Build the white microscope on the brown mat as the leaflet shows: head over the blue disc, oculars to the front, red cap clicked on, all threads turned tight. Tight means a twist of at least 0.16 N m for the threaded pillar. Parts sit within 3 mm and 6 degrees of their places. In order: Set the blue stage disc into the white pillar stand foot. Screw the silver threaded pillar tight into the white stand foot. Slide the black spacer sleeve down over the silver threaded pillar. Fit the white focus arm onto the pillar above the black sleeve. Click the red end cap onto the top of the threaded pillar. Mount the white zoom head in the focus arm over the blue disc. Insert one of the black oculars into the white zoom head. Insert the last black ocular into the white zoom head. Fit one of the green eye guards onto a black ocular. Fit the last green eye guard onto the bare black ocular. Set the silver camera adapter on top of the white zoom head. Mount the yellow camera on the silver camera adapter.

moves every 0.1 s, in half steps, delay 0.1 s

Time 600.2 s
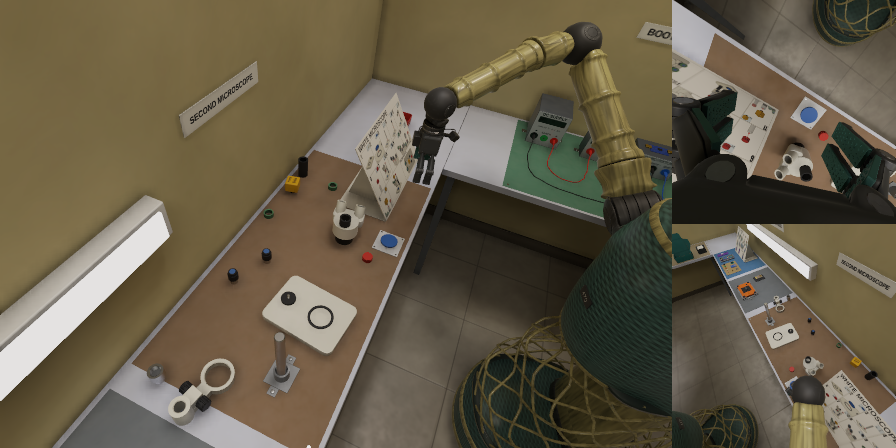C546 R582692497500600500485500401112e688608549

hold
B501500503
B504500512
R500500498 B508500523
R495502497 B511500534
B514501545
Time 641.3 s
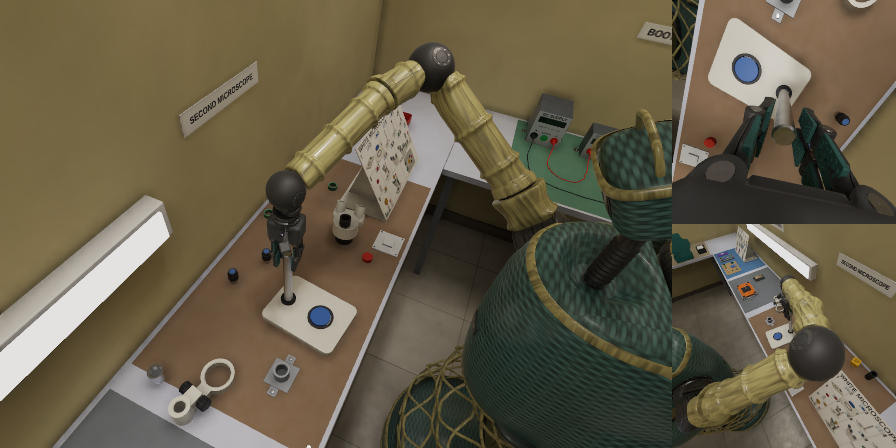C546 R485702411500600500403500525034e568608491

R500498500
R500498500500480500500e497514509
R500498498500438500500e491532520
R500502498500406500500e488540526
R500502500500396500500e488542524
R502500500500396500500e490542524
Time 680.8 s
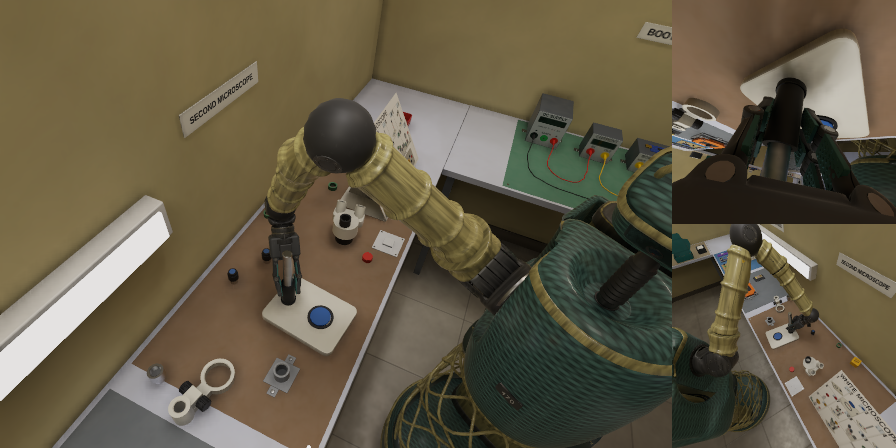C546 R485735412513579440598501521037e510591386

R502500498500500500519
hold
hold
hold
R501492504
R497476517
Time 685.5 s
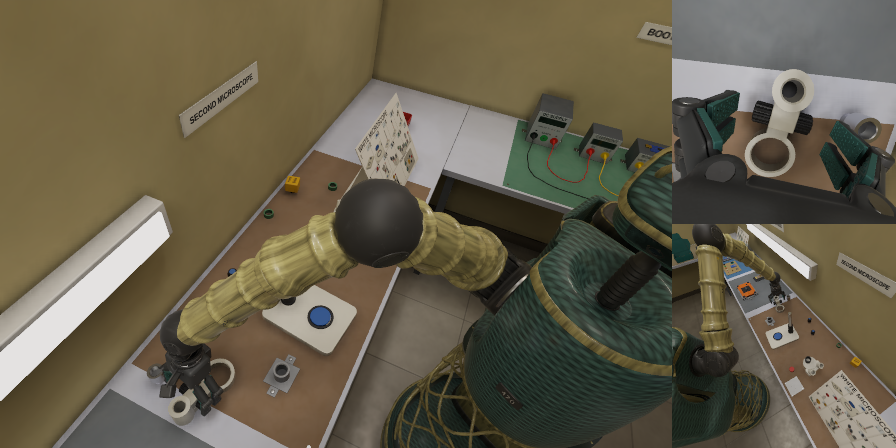C546 R436742340492599489418500557108e521595342

R500528500
R500520500
R500510500
hold
hold
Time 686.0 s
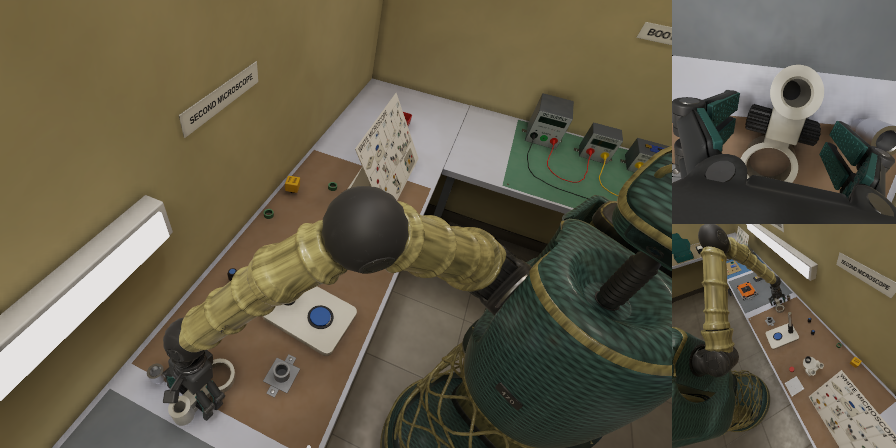C546 R436747340492599489418500557108e518597342

R502500500500500500460
R502500500500500500460
R500500500500500500460
R500498500500500500474
hold
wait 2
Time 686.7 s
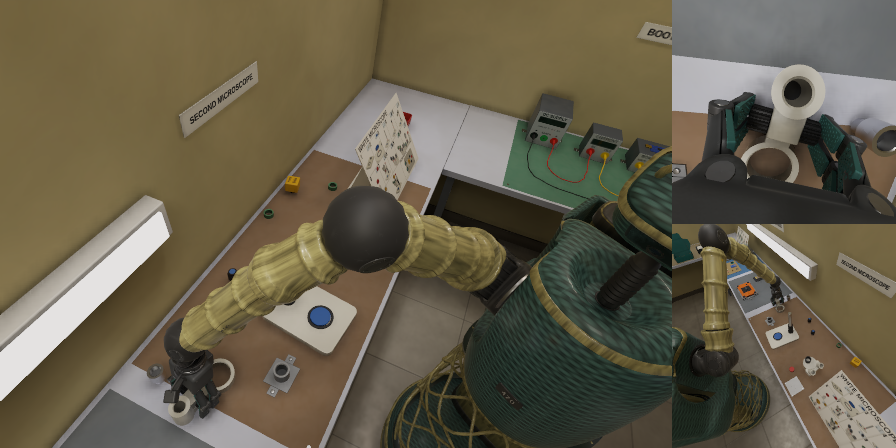C546 R437747340492599489418500557080e518597342

hold
R504480501500502500500
R511460506500506500500
R526436518500514500500e547456504
R542418531500522500500
R552408542500532500500
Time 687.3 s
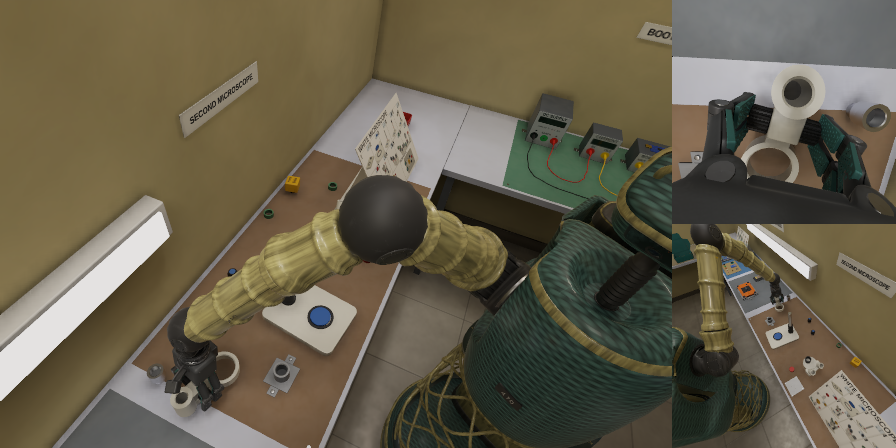C546 R440738343491599489423500564080e524592342

R560406550500540500500
R563406556500546500500
R562404562502552500500
R556406565502556498500e593472463
R552406566500560498500e584476471
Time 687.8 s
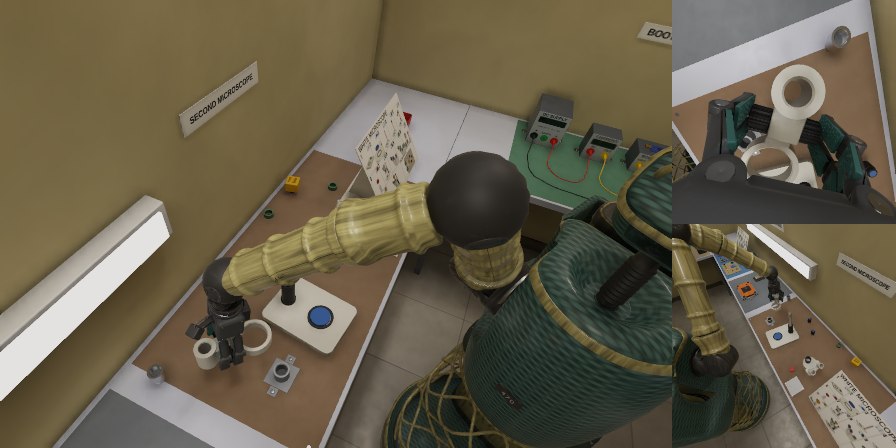C546 R457710360487599495461500592080e554576336

R551408570500562500500e579468498
R552410574502560500500e575460523
R554416578502558498500e569460534
R557424581500558498500e566464539
R564440584500552500500e562468540
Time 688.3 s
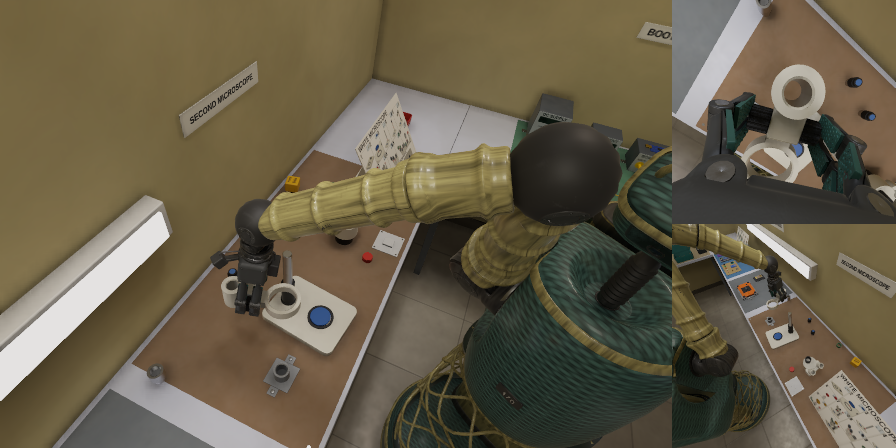C546 R472687381487599502517500598080e574566342

R570454585502544500500e557474535
R571472579502536500500e548478532
R565488568502528500500e537486524
R555498555502520498500e524494512
R544504543500512498500e515498505
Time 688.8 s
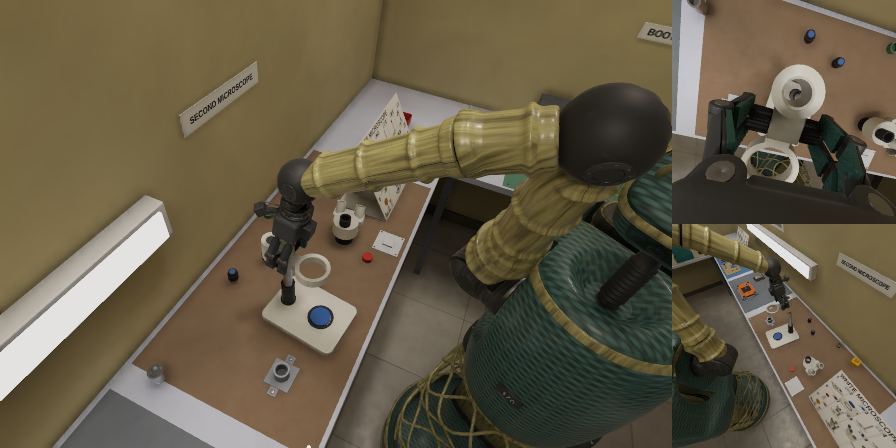C546 R489682401488599506547500588080e586560350

R532506529500508500500e507498503
R522504519e504500499
R512502508502502500500e502500498
Re500502498
hold
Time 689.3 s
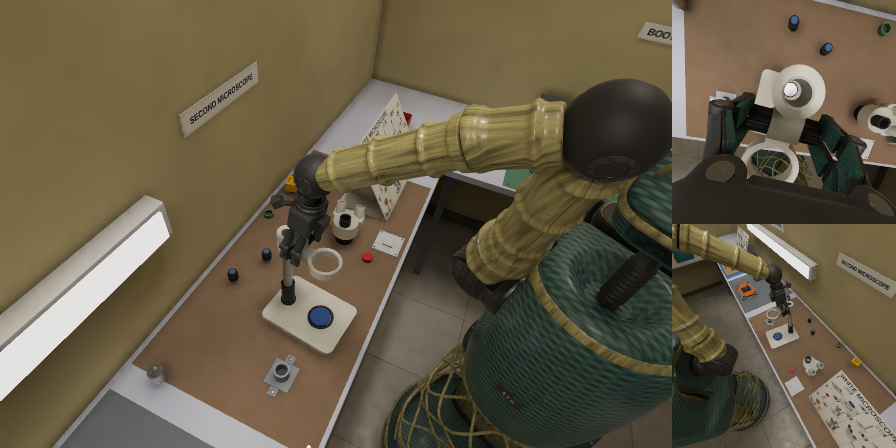C546 R494683406489599507551500586080e587560351

hold
R502512500500498500500e486506490
R502528500502498500500e476508488
R500528500502498500500e476508490
R500520500e481510487
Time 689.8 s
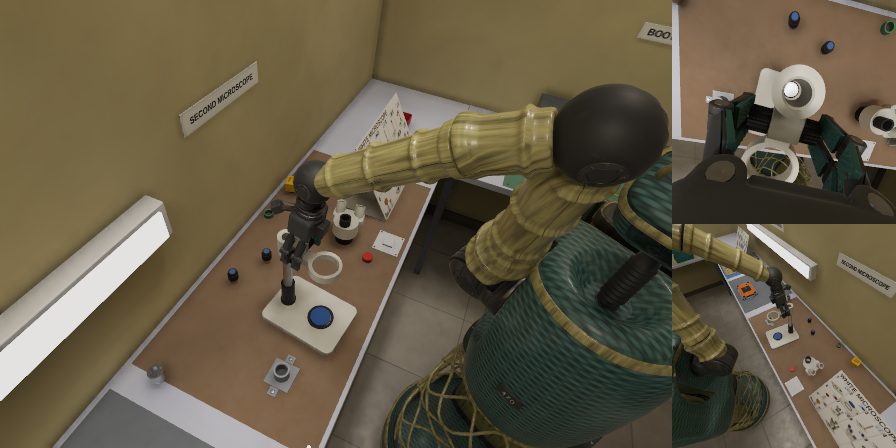C546 R494689406489599507549499587080e583561349

R502516500e483510485
R502520500e478512481
R502536498e463520472
R502554498e445528467
R500564498e443520490
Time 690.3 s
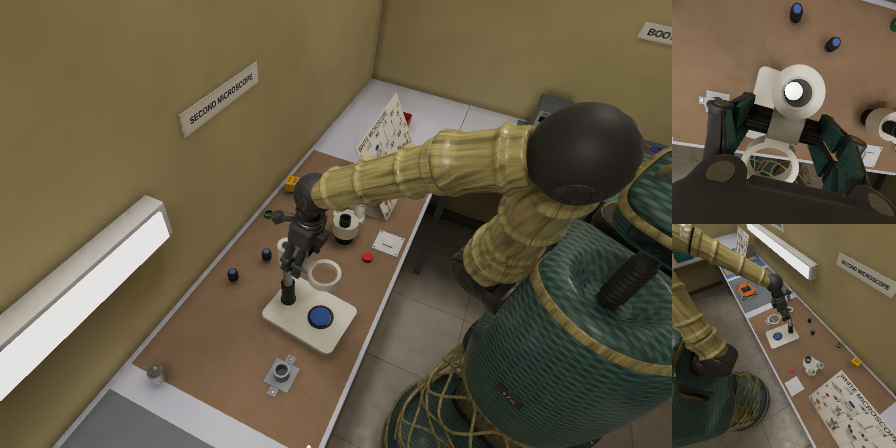C546 R494699406489599507549499587080e573566343

R500568500
R500568500
R500566500
R502552498
R502538498
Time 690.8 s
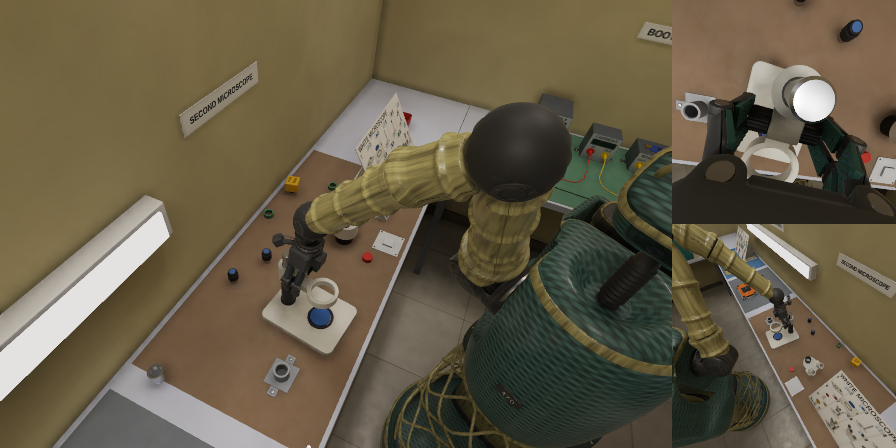C546 R494717406489599507549499587080e558568350

R502524500
R500514498
hold
hold
R502500500500498500514
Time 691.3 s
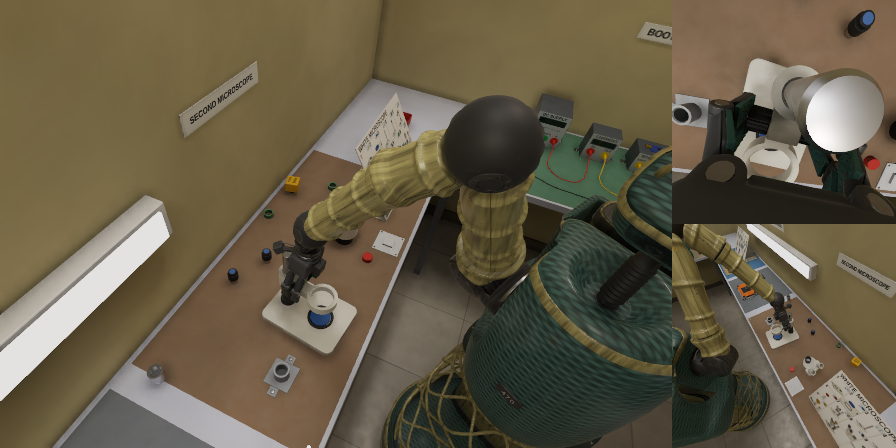C546 R494721406489599507550499587080e554568353

hold
R500500498500500500500
hold
Re504496511
Re506488532
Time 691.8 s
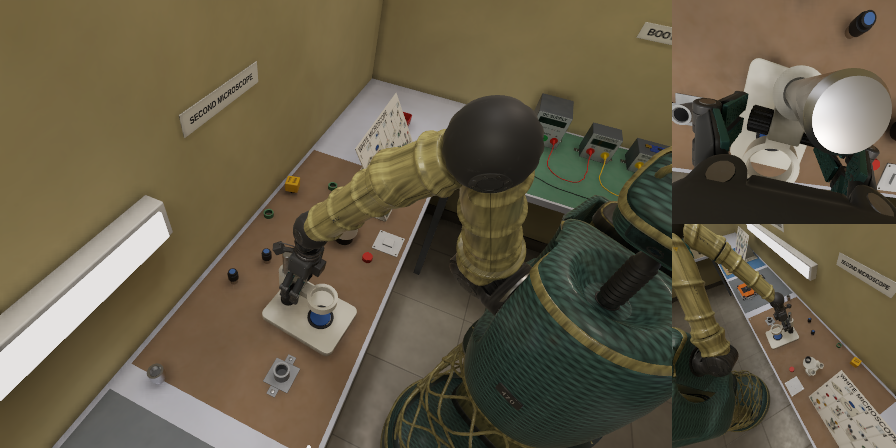C546 R494722406489599508549499587094e554568354

Re506482546
Re507480550
R502500500e506484548
R502496500e511486537
R504478499e524492498
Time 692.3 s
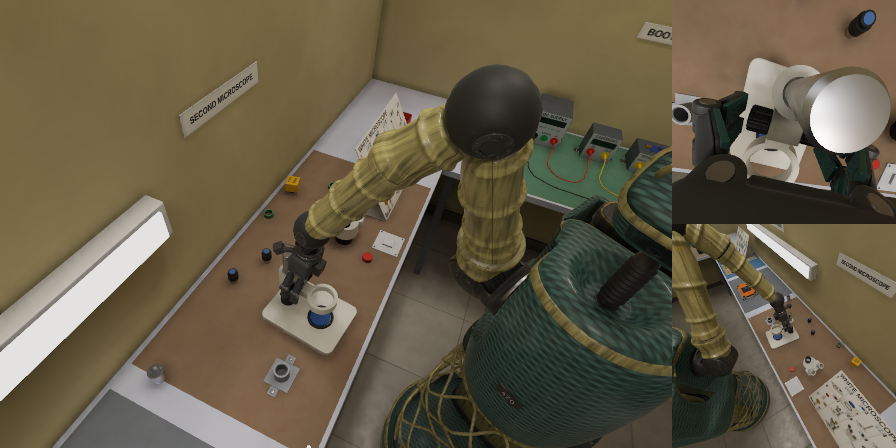C546 R494721406489599507549499587094e556563366

R506456497
R509434492
R509422492
R509416494e581492455
R509418494e577494464
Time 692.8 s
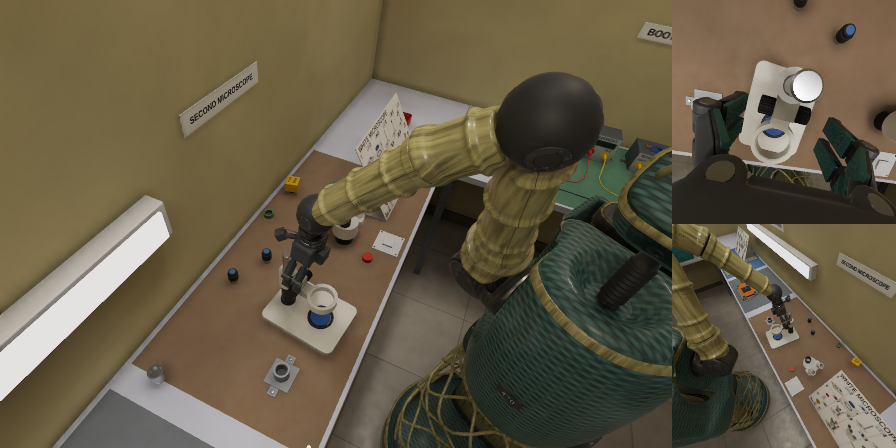C546 R496703405488599507549499587094e574561354

R508430497
R504444497
R502462498e532496496
R502476500e524492510
Re512496508
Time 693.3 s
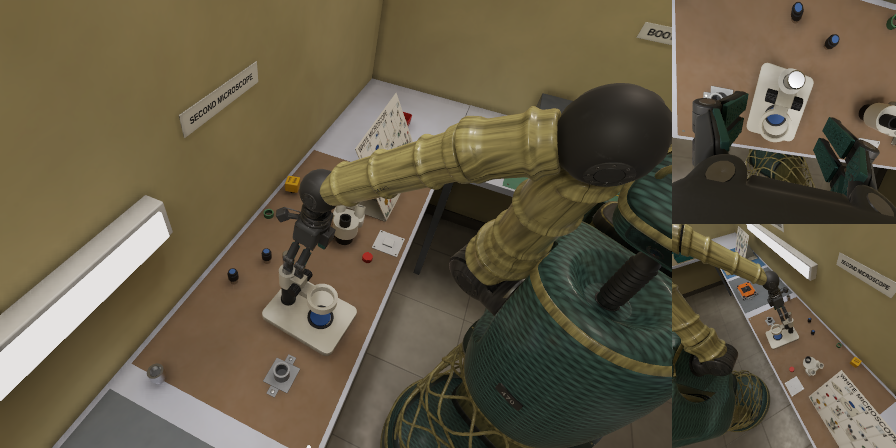C546 R497690404489599507549499587094e587560351

R500498500
hold
hold
hold
hold
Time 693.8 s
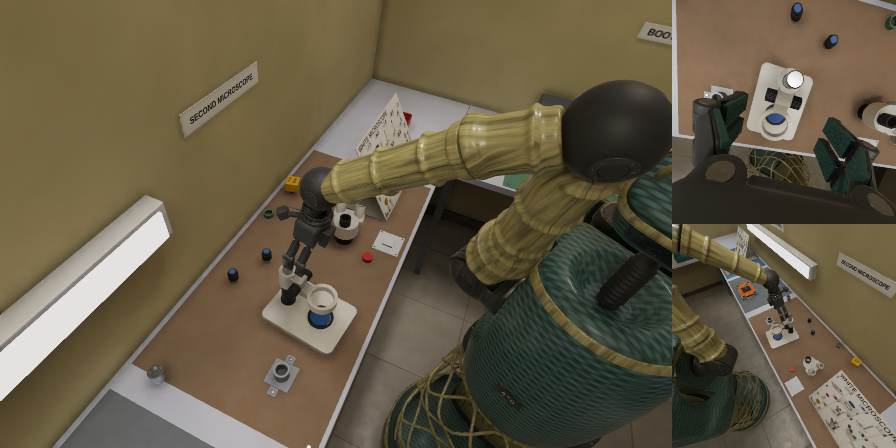C546 R497689404489599507549499587094e587560351

hold
R500500500
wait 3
R500500500e504490524
Re508482545
Re510484547
hold
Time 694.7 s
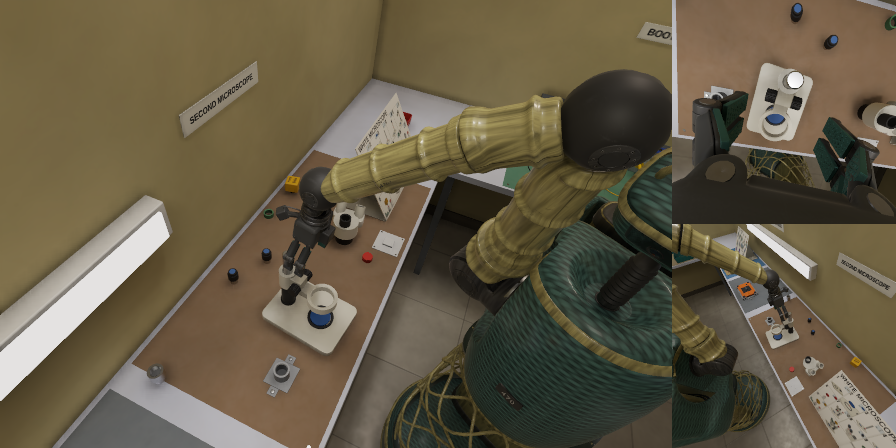C546 R497689404489599508549499587094e588558356

hold
hold
B500500497
B500500488
B500500475
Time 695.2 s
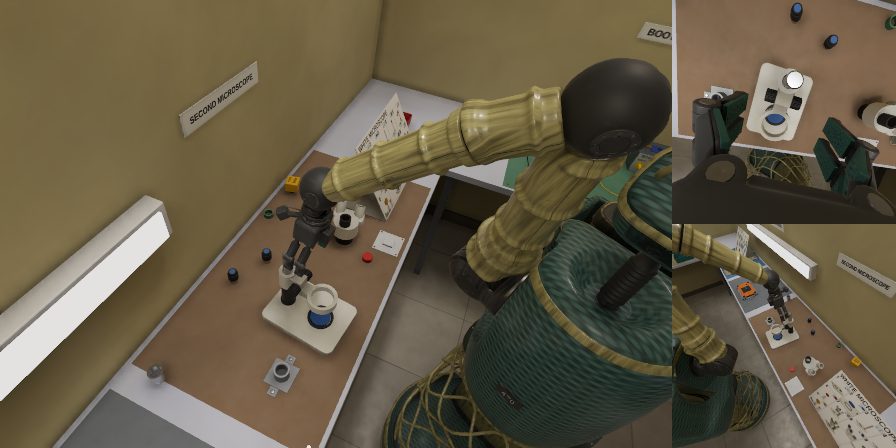C546 R497689405489599508550499587094e588557360

R500500502 B500500462
B500500450
B500500441
R502498502 B500500434
B500500429
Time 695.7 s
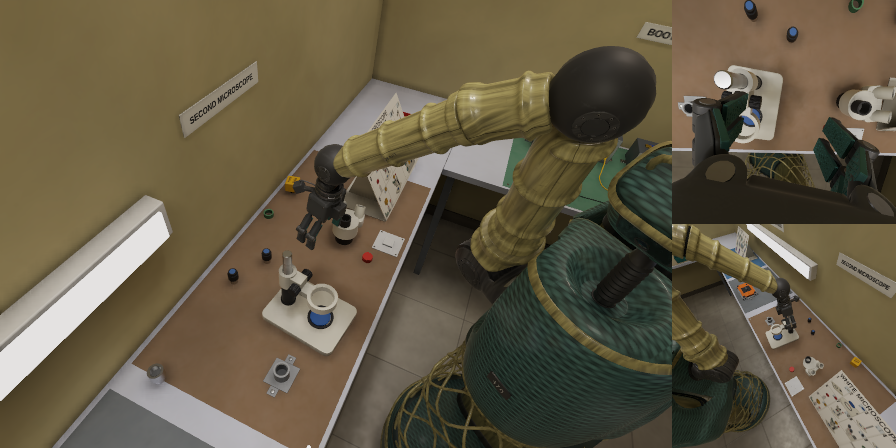C546 R508689432490599509564499576094e589557372

B500500426
B500500426
R500500500 B500500429
B500500434
B500500441
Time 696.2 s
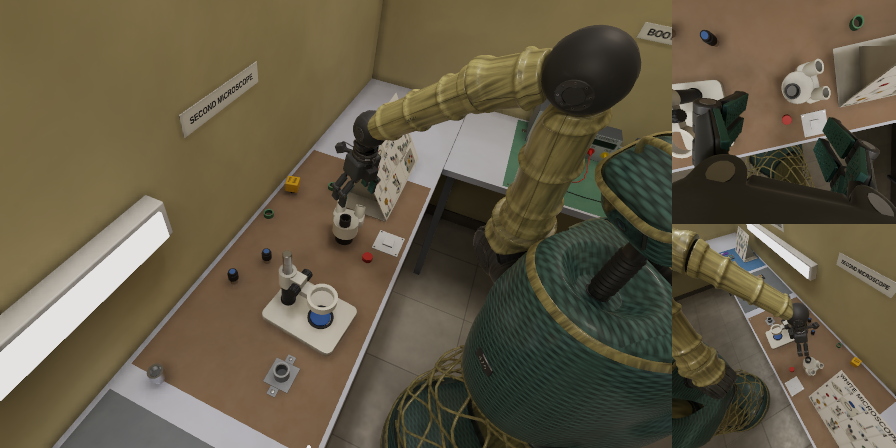C546 R533689468493599511583499556094e595557388

B500500451
B500500462
R499500496 B500500475
R497500496 B500500488
R497498496
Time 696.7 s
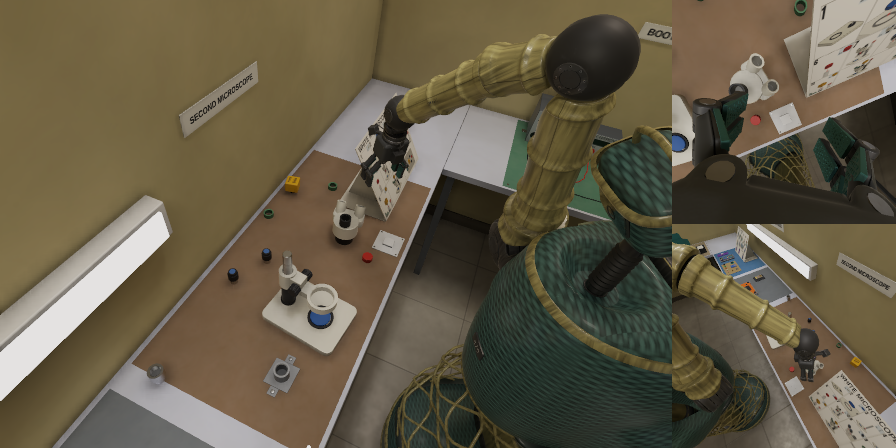C546 R550690484495599512590499543094e599557395

hold
R500500498
R500500500
hold
hold
hold
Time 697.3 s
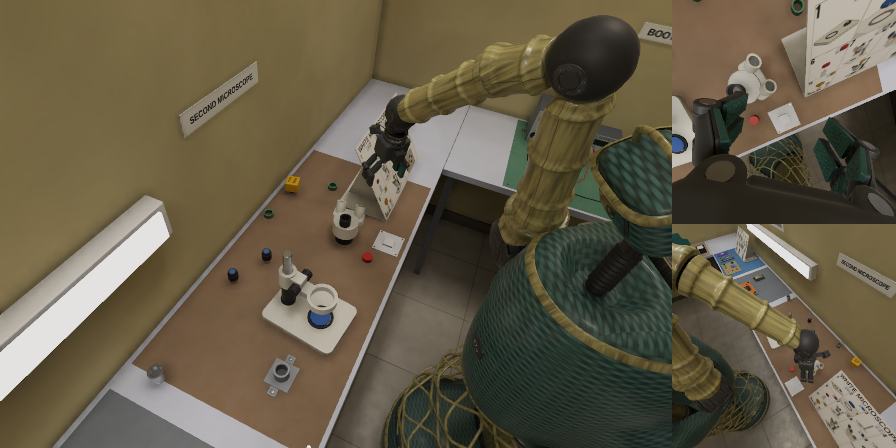C546 R550689484495599513590499543094e598557394

B500500493
B500500477
R502500502 B500500462
B500500457
B500500463
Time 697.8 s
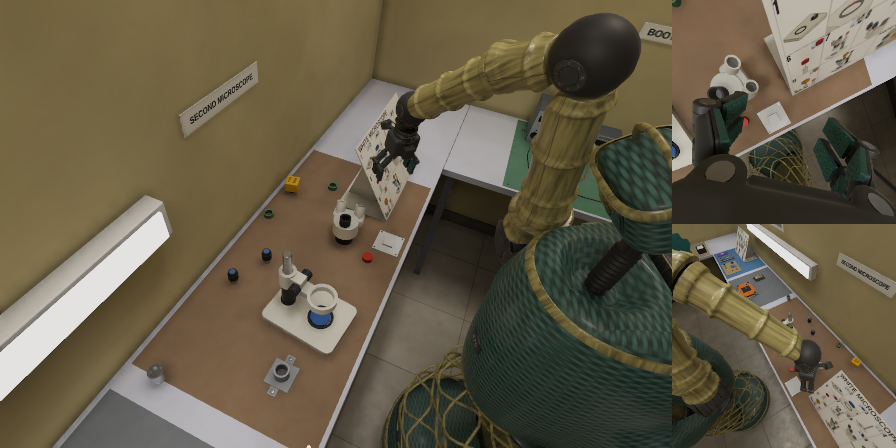C546 R563689494496599513594499534094e602557399

B500500479
hold
R497498496
hold
hold
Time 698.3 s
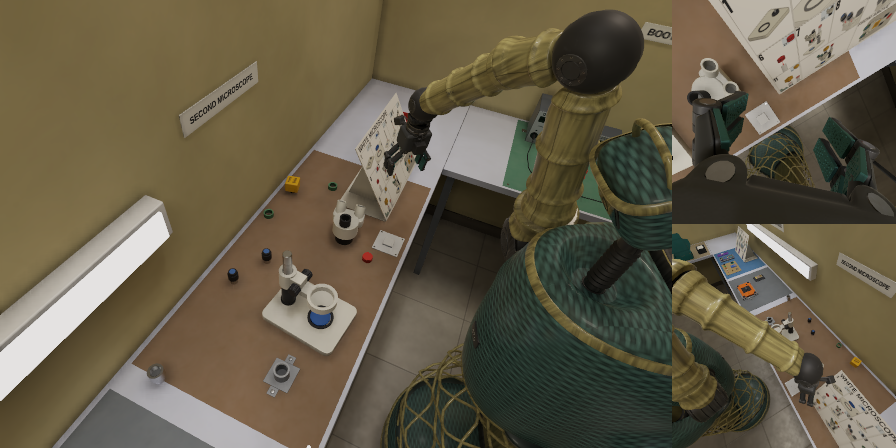C546 R567689496497599513595499530094e603557401

R487500484500502500500e482510477
R472500466498506500500e475514462
R454500449496514499500e493508471
R442500437494522499500e507500482
R436510426492528499500e508498488
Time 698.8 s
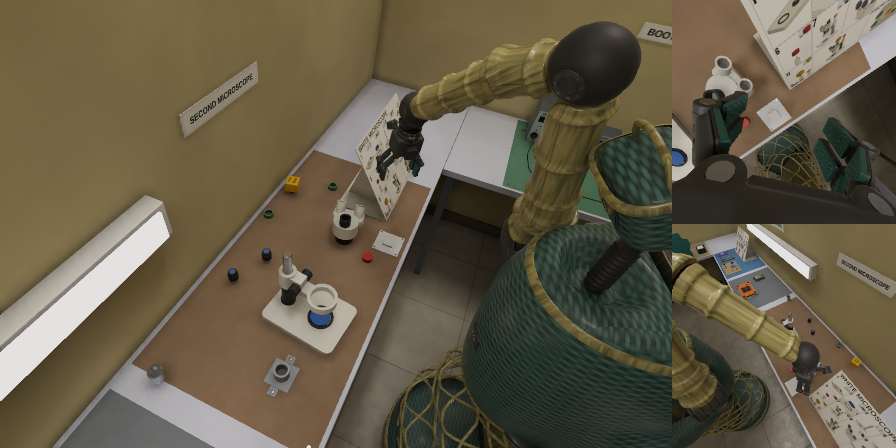C546 R558690486499599511598499520094e601559394

R434522414490534500460e506500497
R441538407488532502460e500502502
R453552409490528502460e486504499
R470568422492522501467
R483582436492518503500
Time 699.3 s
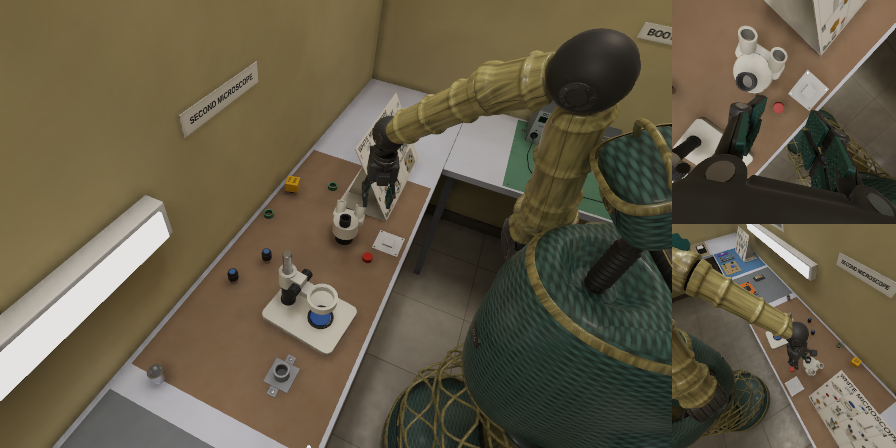C546 R544702463501600503600499493046e596561391

R494596454494512503500
R503604471496508503500
R503602485496506503500
R505590493
R504572497
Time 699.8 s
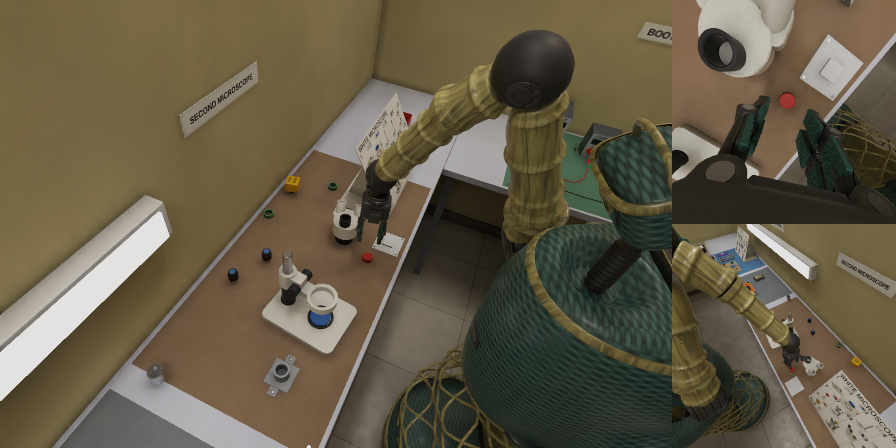C546 R544726455500600500599500485046e582566400

R504554497
R504540497500500500500
R502528498
R500514500
hold
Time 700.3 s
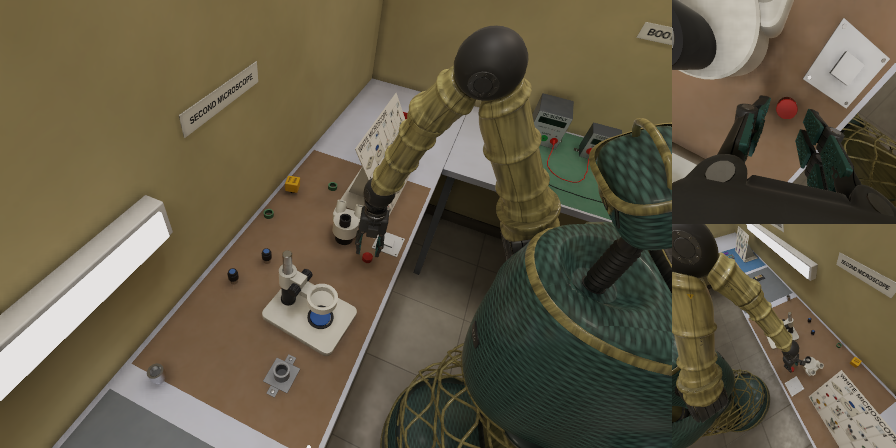C546 R544739455500600500599500485046e571570415

hold
R504516501500502500500e495504529
R507532505
R505538505500502500500
R502536502
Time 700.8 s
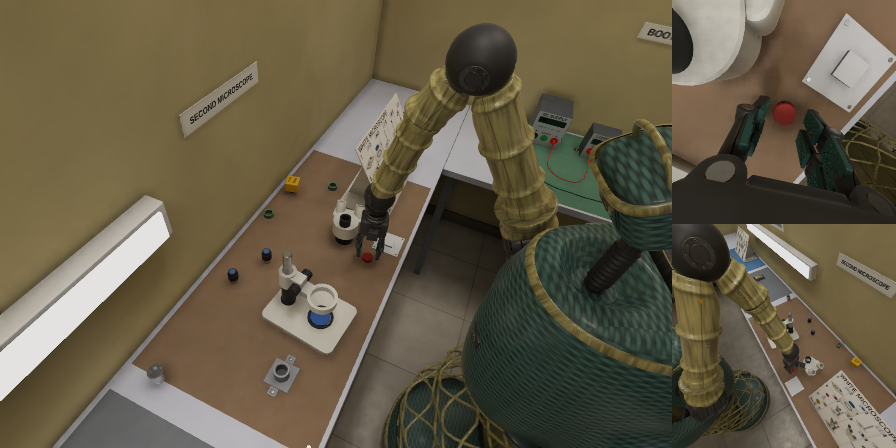C546 R545743456500600500599500484046e569572421

R502530498
R500520500
R500510500
hold
hold
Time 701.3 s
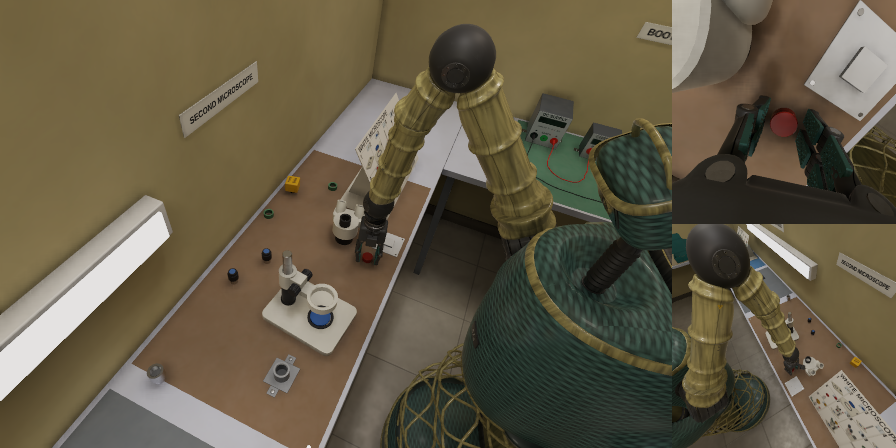C546 R546749456500600500599500484046e564575430

hold
R500500500500500500472
hold
hold
hold
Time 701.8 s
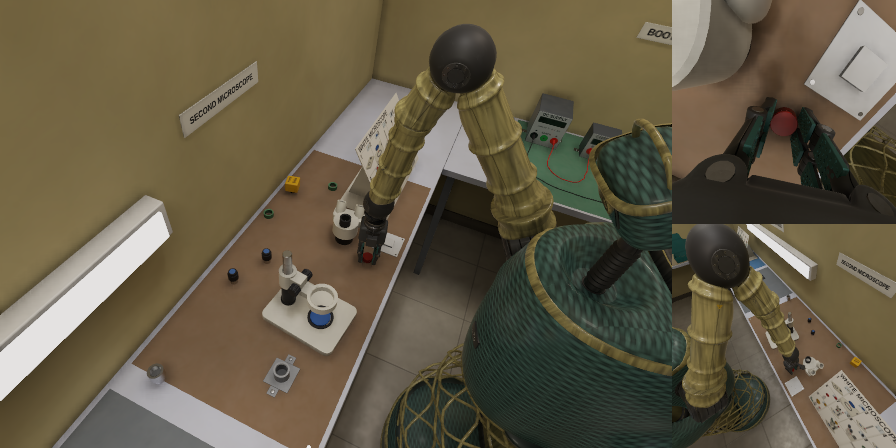C546 R546749456500600500599500484031e564575430

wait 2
R497484496
R494466489
R483446475e529476412
R469432461500502500500e539476379
R454418449e549482355
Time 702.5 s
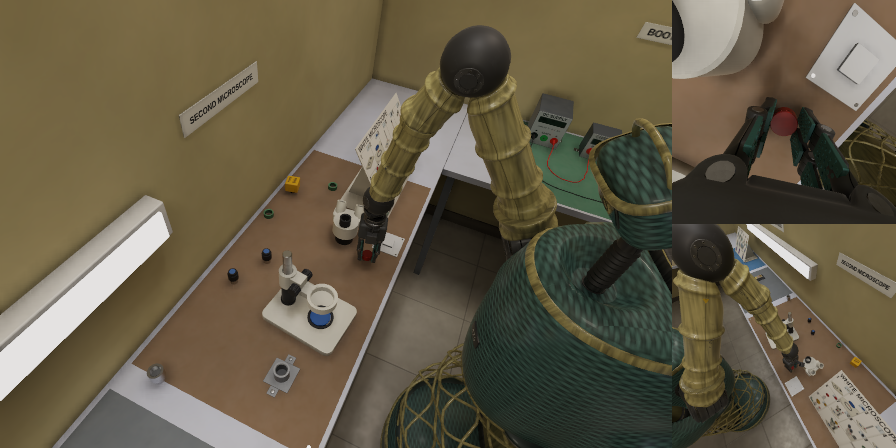C546 R543740452500600500599500483031e570571410

R449408440e568478378
R444404439498502500500e581470431
R441406443498504500500e583466477
R436406448498504500500e574470493
R432404449498504500500e561476499
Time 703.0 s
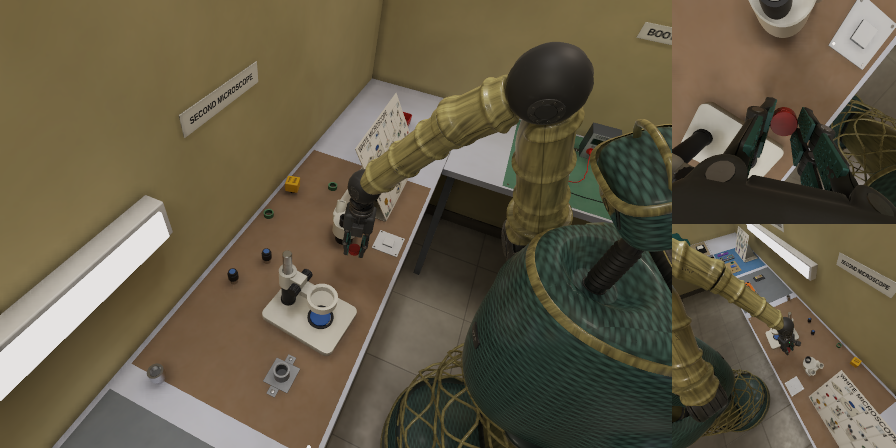C546 R528715436500600501598500481031e591564390

R430404451498506500500e548480508
R426406460500506500500e533486512
R416412464498506500500e511492516
R410424461498506500500e491502504
R409446457500504500500e470512493
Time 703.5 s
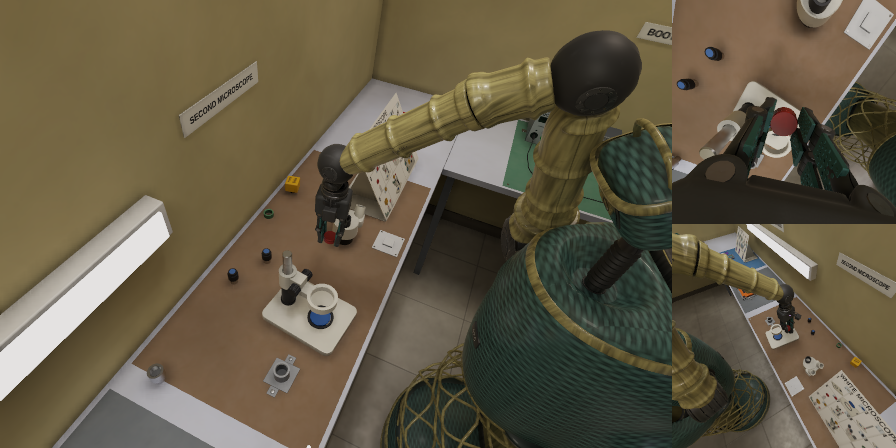C546 R510692425500600501597500476031e598561390

R412468453500504500500e459516499
R423486457e459514511
R439498468e464512513
R461504476e473510507
R475506484
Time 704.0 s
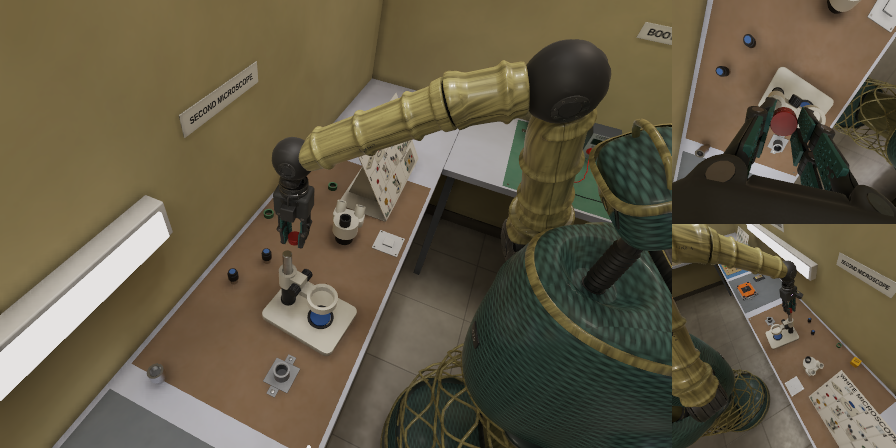C546 R487684413501600501596499474031e588565390

R488504490
hold
hold
hold
R500518500e493498519
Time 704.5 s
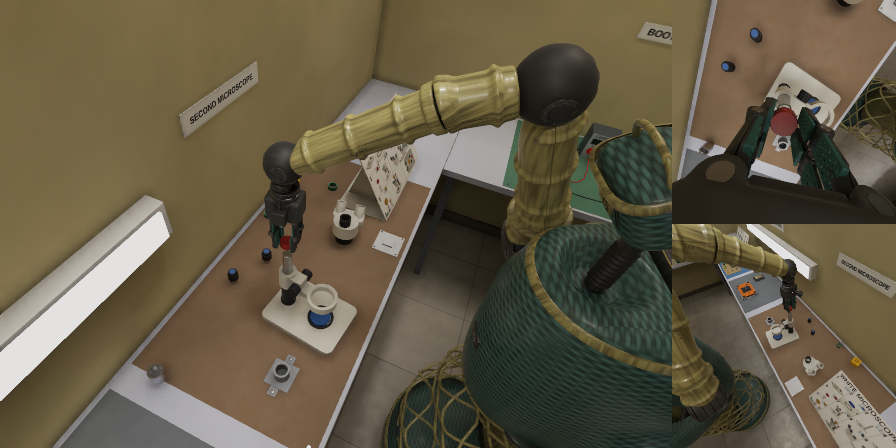C546 R485684411501600500596499474031e586566390

R500534498e487500521
R500536500500500502500e487504508
R502528498
R502522498
R500518500
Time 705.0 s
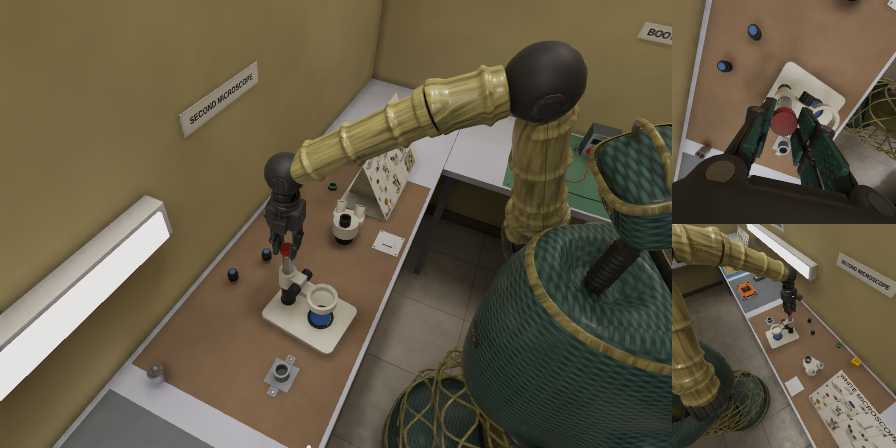C546 R485692411500600500596500474031e583567392

R500516500
R500514500
R500514500
R500518500
R500522500
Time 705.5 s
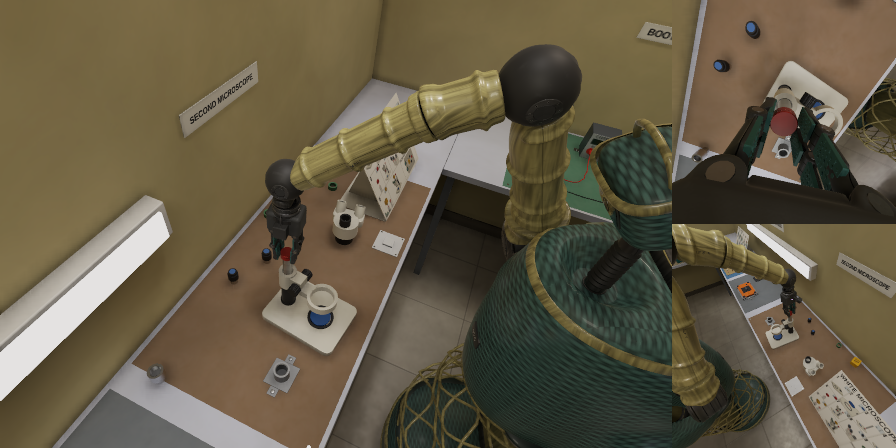C546 R485695411499600500596501474031e581568392

R500524500
R500526500e489504508
Re488504510
hold
hold
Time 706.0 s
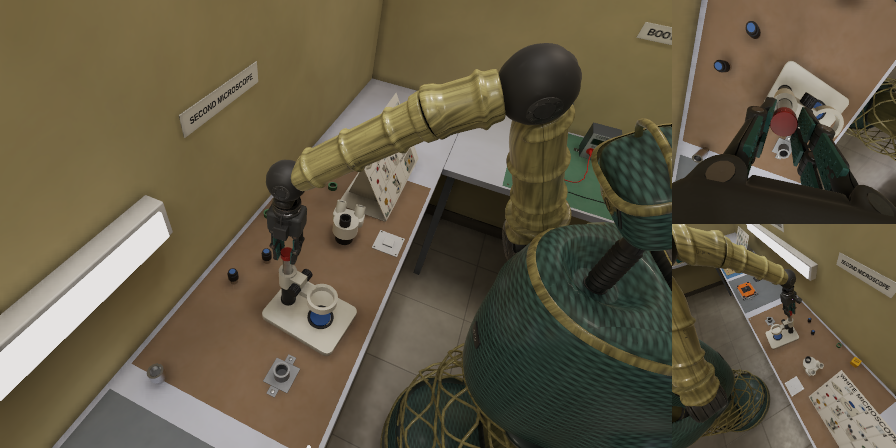C546 R485695411499600500596501473031e581567393

R500510500
R500496500
R500494500
hold
hold
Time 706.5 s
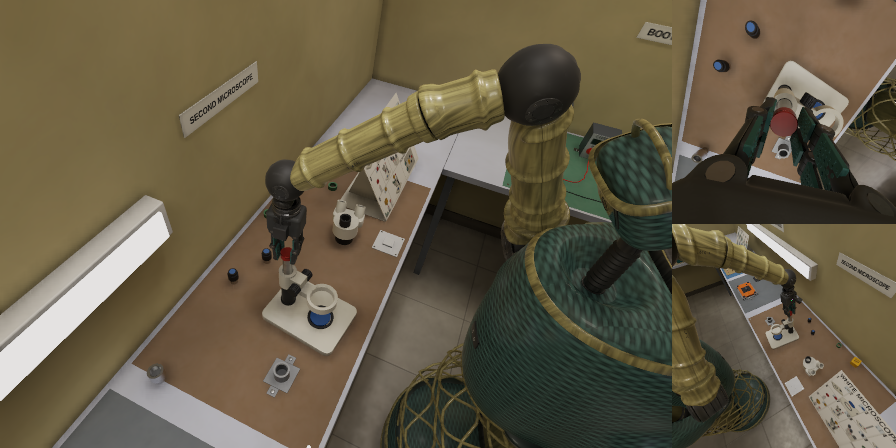C546 R485695411499600500596501473031e582567392

R500500500500500500500
hold
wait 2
R502500500500500500517
hold
hold
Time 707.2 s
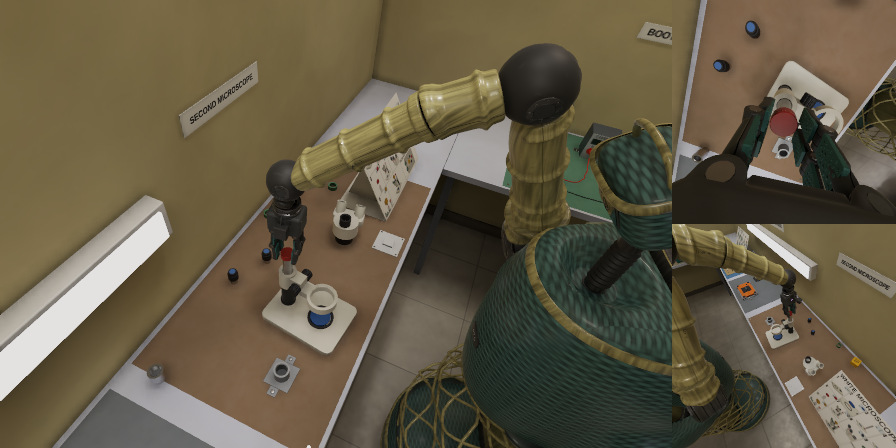C546 R485695411499600500596501473048e582567392

hold
R500490500
R500470500
R500448500500500498506e525490502
R500432500e531486505
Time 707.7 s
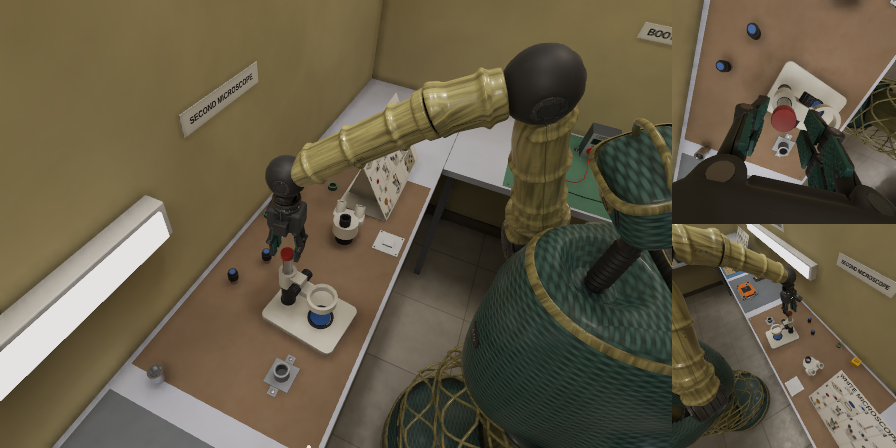C546 R485689411500600500596500474051e585566392

R500428502500500500500e535486500
R500434500e530488499
R502448498
R500464500
R500480500
